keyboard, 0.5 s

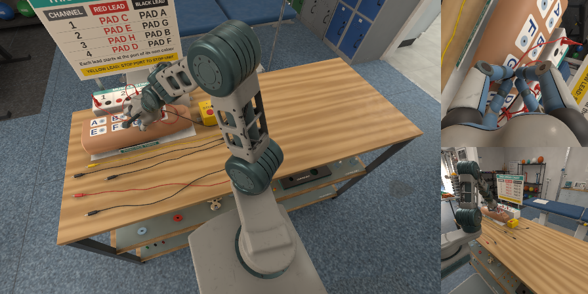R -309 589 541, -53 77 36, -5 -46 89, 12, tips 0 -17 156, 15 0 155, 0 14 155, -18 0 156. Base. Head -18 56. Camera 1527, 0 83 56, 100 0 0

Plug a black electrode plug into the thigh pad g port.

> r14 x7 thumb 0 1 0 index -3 0 -2 middle 0 -3 -1 ring 2 0 -1
